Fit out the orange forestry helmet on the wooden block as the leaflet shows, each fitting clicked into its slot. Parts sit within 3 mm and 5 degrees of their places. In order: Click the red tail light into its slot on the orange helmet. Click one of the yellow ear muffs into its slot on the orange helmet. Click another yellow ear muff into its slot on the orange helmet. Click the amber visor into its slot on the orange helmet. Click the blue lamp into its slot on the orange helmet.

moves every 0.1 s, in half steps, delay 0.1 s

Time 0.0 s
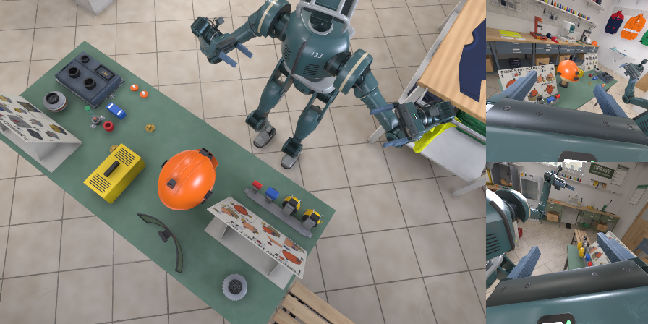C568 R507758456578510439448457426110e475823518 L617737376404515476476497597110e673802405

hold
R500494500 L500496500
R500482500e500482500 L500482500e500482500
R500466500e502466501 L500466500e500466500
R500454500e500456500 L500454500e500454500
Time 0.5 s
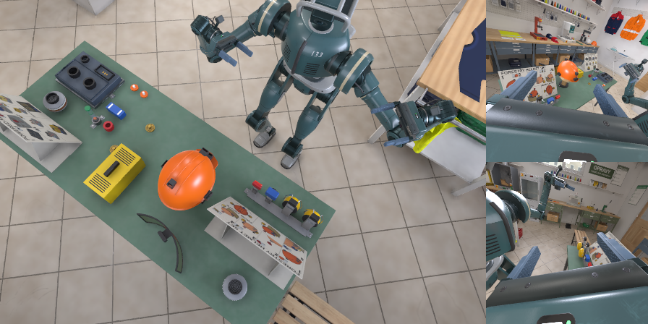C568 R507755456578510439448457426110e475822517 L617734376404515477476497597110e673800404

R500448500e495450496 L500448500e504448499
R500450500e495452496 L500450500e504450499
R500462500e500460500 L500460500e500460500
R500464500e501462503 L500462500e498464499
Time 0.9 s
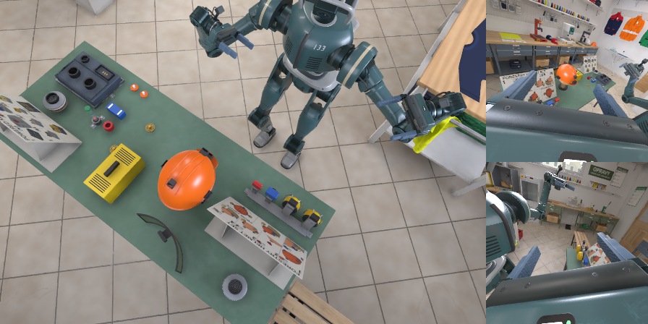C568 R507745456578510439448457426110e474811517 L617724376404516476476497597110e674790404

R500460500e502460501 L500462500e498462499
R500466500e505464504 L500466500e496468501
R500480500e507478504 L500480500e496482501
R500496500 L500496500
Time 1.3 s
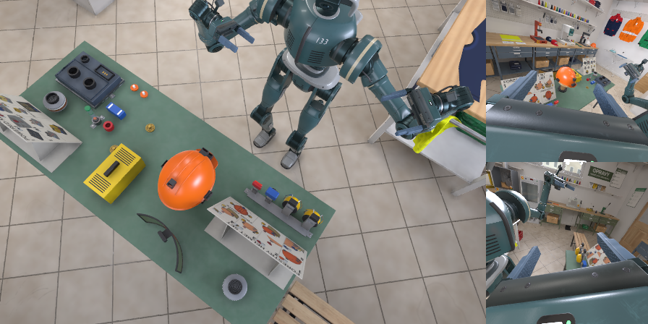C568 R507737456578510439448457426110e475803517 L617716376404515476476497597110e673782404

hold
hold
hold
hold
B503501504
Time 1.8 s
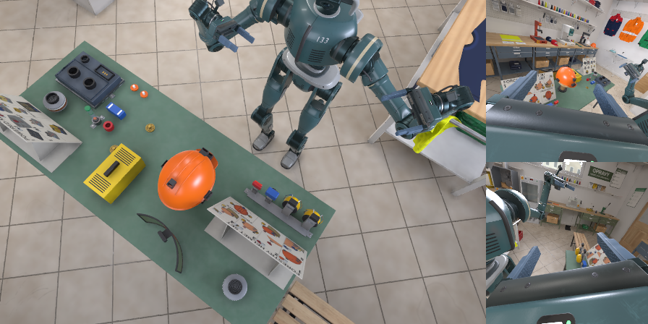C568 R507737456578510439448457426110e475802518 L617716376404515476476497597110e673781405

B512505515
B525511530
B536516544
B545520554
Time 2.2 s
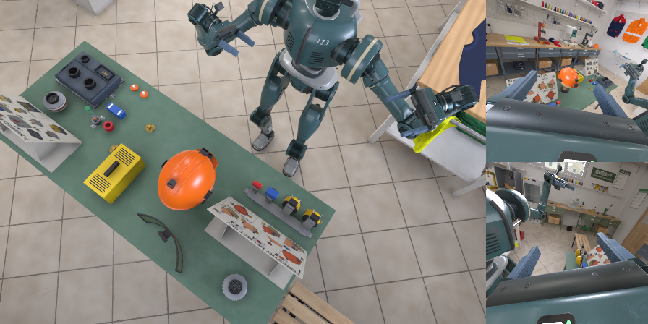C568 R508737448581510442451457424110e473802507 L621716373405515472471497596110e676781403

B551524563
B555526568
B556527569
B555526568
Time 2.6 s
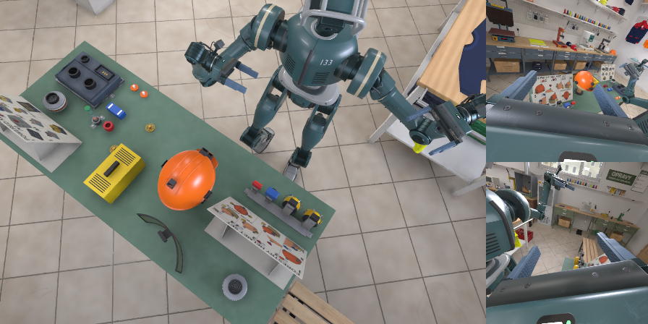C568 R515737411590510458466457416110e470802463 L640716357412516455454497589110e688781398

B550524563
B544520554
B535516544
B524511530
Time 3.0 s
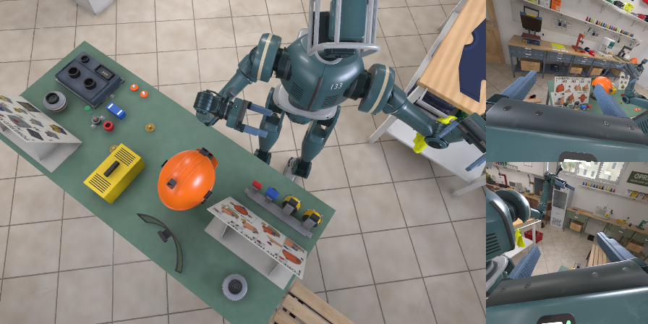C568 R530737374597510476482457411110e475802417 L662716345422515439438497579110e702781395

B512506515
hold
hold
hold
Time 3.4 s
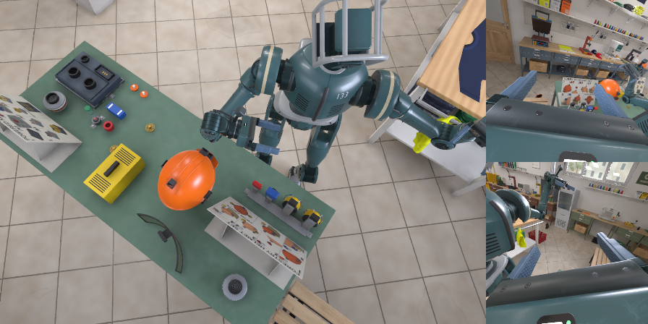C568 R536737364598510482488457410110e479802404 L670716342426515435434497575110e706781394

hold
hold
hold
hold
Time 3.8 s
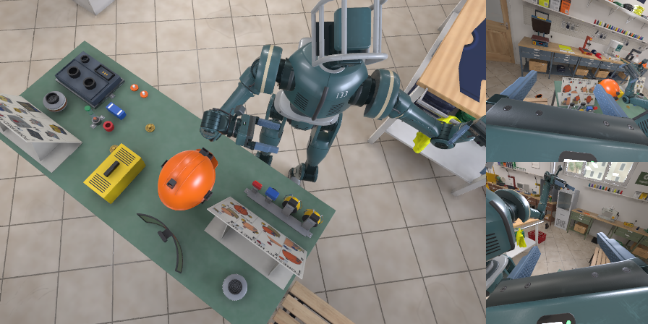C568 R535737364598510481487457411110e478802404 L669716343426515435434497575110e706781395

R499516497503504503495 L484518492503504497497
R499536496506508506486 L466540482507508492492
R497554495510512509500 L448558472508510488500
R496566494513514513485 L437570467509512486494
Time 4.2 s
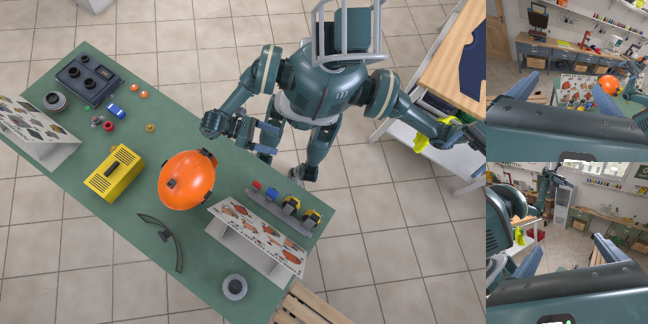C568 R535742364597513478485460410096e478804407 L664722340424521438437497577102e706782394

R496576492516516516500 L432580465511512485500
R496582492518516516486 L431582467512512483494
R496586492518518516500 L431586467513512481500
R494588492516518516487e501524553 L432584469513512481493
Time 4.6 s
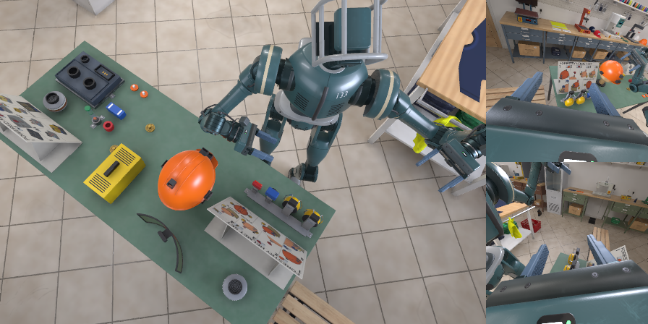C568 R534759362591527469478469408073e476808417 L649739333422535448444498583090e704786395

R496588494517518514500e504524552 L432586471513508481500
R496588494518520514489e503522554 L433590474513506481493
R493586496519520513500 L436590477511504478500
R493586496517518512495 L439590482512500477492
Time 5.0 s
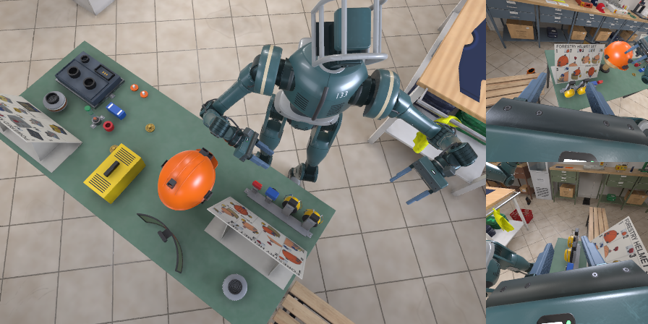C568 R533778360582540460467478408053e476814429 L635759327425551457449497586076e705785395

R491588497515518511500 L439596488514494475500
R490586499516516509500 L443596494517488474496e497474470
R487588500516514509500 L442594496517482474500e472508444
R487586500517514512496 L437588492517480474500e447538424
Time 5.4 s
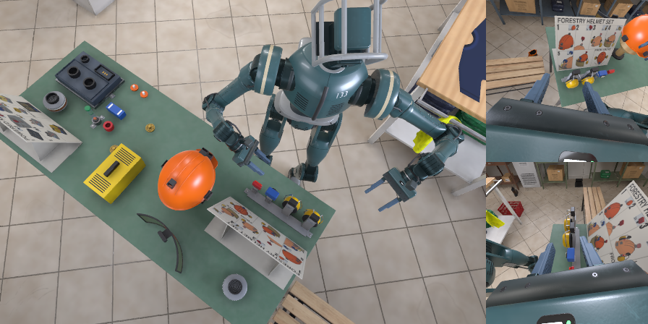C568 R531798360574551456457486411049e478817441 L622780325439569460444498583064e706777391

R485588501517514512500 L431586492519478475500e427554415
R484588503516512509500 L427584491518478477496
R484586503516510509500 L425582490520478477500
R484584503516510509500e511506523 L425578490520476477500
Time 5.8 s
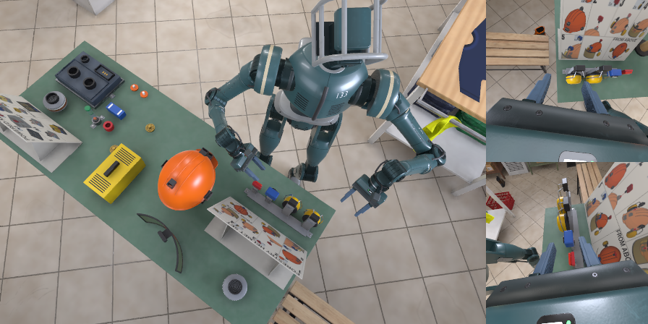C568 R528817360565562456449493414045e480818449 L606798323459583462431499573060e691787375

R485574501514508509500e511506516 L429572491520476479500
R489564503512508508500e509504511 L433566493520480483500
R491548503511506506500e506502508 L447550493516484489500
R495534503507504504500 L464534494511488493500
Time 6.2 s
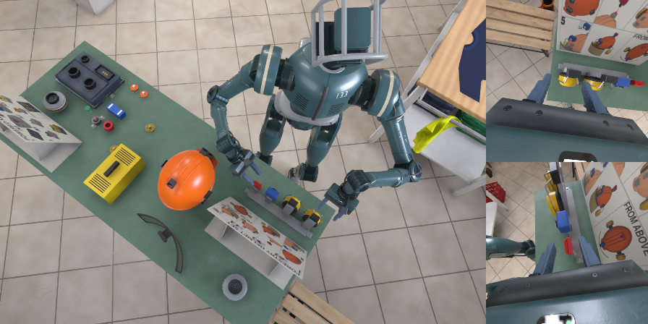C568 R525832360558570459444499417045e482819453 L591813322477593471420500560060e670794362

R497518501 L482518498506494496500
hold
hold
hold
R504518499500500500497 L497520503
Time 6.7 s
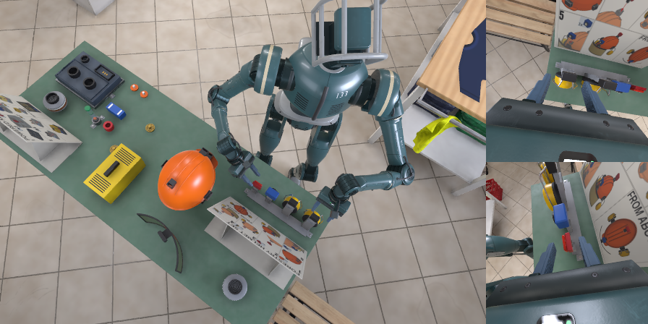C568 R524836360557572460443500418045e483819454 L588817321481594473418500557060e663795359

R511538497500502500500 L492538506500498500500
R516546495 L489548503
R518540489 L489546494
R519538487 L490544491
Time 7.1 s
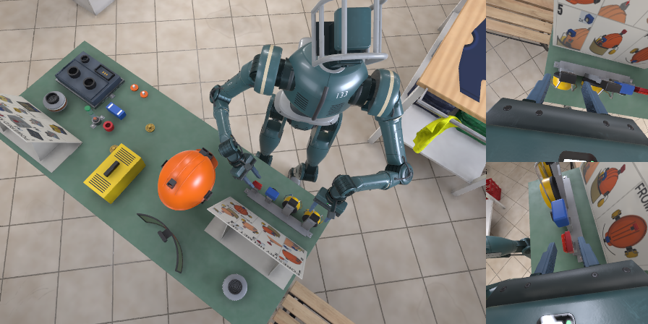C568 R526842360557572460442500418042e485821455 L587823322482594473417500556060e663798361

R516532489 L493536489
R508518494 L496522494
R503506499
hold
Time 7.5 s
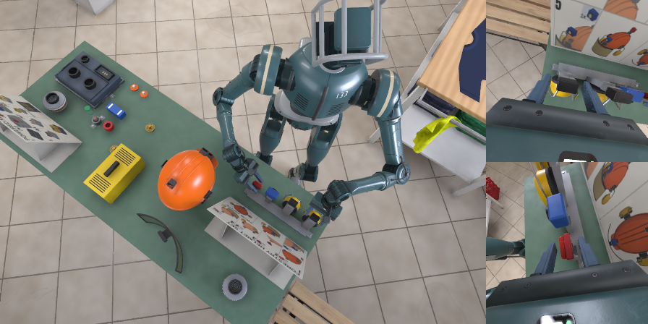C568 R530849358557572460442500418042e488823454 L585831320482594473417500556060e662800362

R500500500500500500460 L500500500499500502460
R500500500500500500460 L501500498500500500460
R500500500500500500464 L500498500500500500460
L500498500500500500460
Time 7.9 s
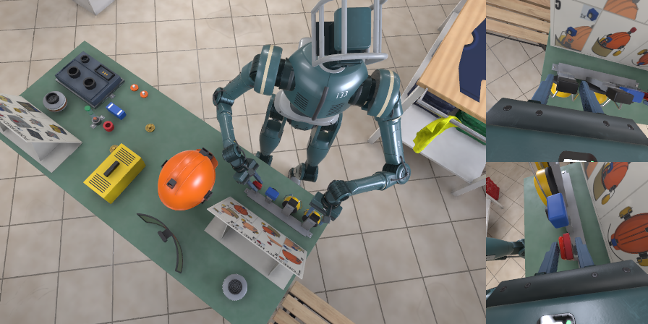C568 R530849358557572460442499418027e488823454 L585831320481594473417500556046e662800362

L502500501500500500463
hold
hold
hold
R498482499 L500484500
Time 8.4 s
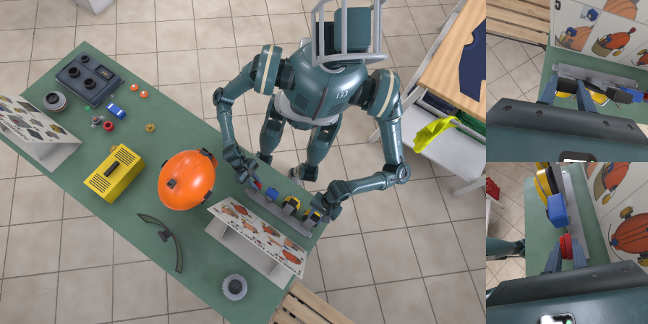C568 R530849358557572460442500418019e488823454 L585831320481594473417500557035e662800362

R499466497 L500466500
R501454498e494500487 L502452501
R497448497500502500500e494500485 L503448503
R491446495500508500500 L512456514
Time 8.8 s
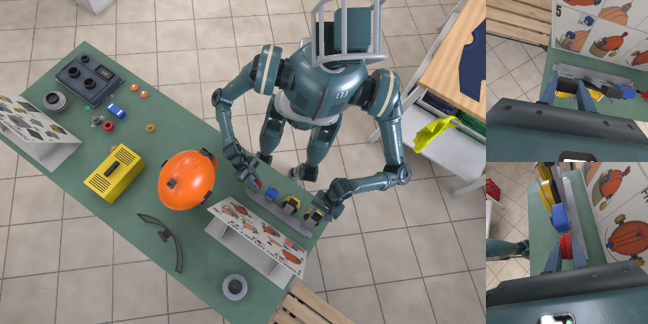C568 R530841357556572460442500418019e487822453 L585824320481594473417500556035e661798361

R480448489500518500500 L523460526498502499500
R472456482500528500500 L533458528496510501500
R465460478500534500500 L537450521494518504500
R461462477502538501500 L539442509496524505500
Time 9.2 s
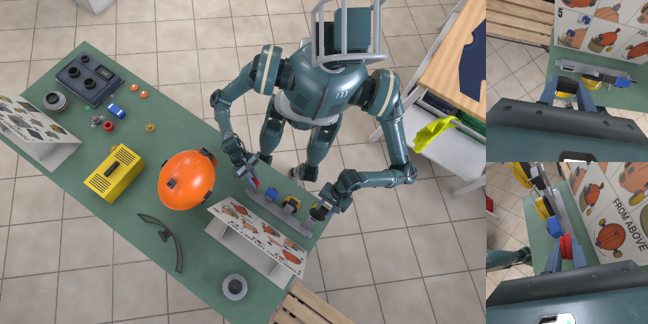C568 R525831355550572451430500429019e485822450 L590814325479594472420501560035e665795360

R459464476501538503500 L536440499497528503500
R459464476499538502500e510506482 L528442486497528501500
R459464478500538500500e511508478 L521444480500528500500
R459464478502538501500e509506473 L519450481500528500500e512466489
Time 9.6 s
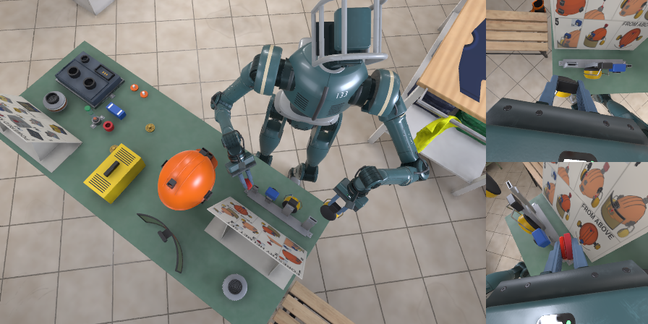C568 R516822350533572439413500451019e486822448 L597801324472593475434500575035e674789361

R459466478502538501500 L519458487501530498500e520458492
R461466479499538502500 L518464497501528498500e518464495
R460466481499538502500 L518470504501526496500e516466497
R459464482502538501500 L516474508501524496500e517468499
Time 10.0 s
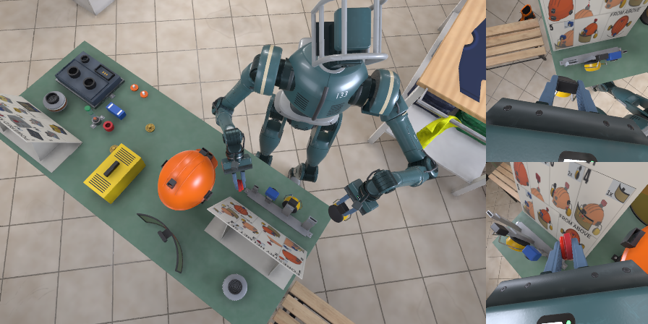C568 R507815345515573433402500478019e488823441 L601793322468593482451500587035e677781359

R461466483502538501500e485488457 L514480509501522496500e515474501
R462468481500538500500e464474463 L510486508501516496500
R461468483500538500500e452462465 L508490507501510498500
R461468483502536501500e453456464 L503494505500506500500
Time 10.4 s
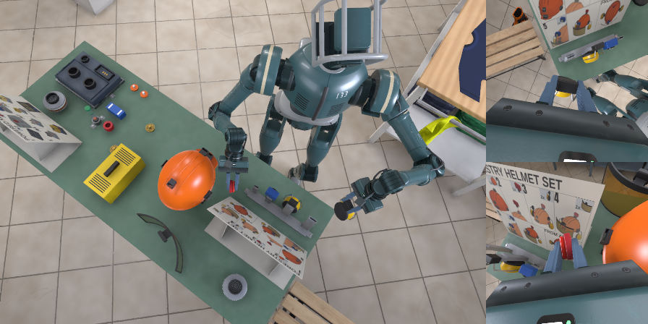C568 R499807342495573432400500507019e484820432 L604789324468594488465500593035e679775359

R463468484502536501500e456454460 L502498501500502500500
R463468486500538500500e458452461
R463468486500538500500e463452460
R465468486500536500500e469450460
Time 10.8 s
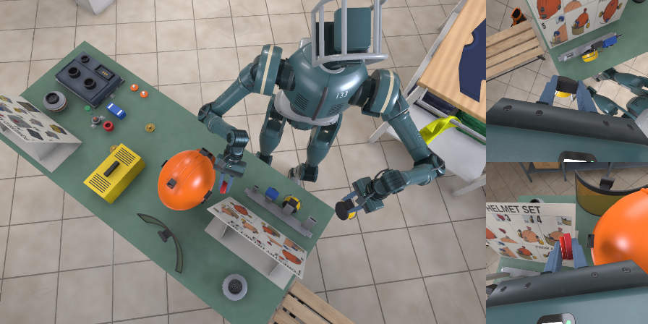C568 R490800338476573436406500535019e475811424 L605788324468594488466500594035e680775359

R466470487502536501500e473450460
R466472489502538501500e477450461
R466472489501538498500e480450464
R468474489500538500500e484450465
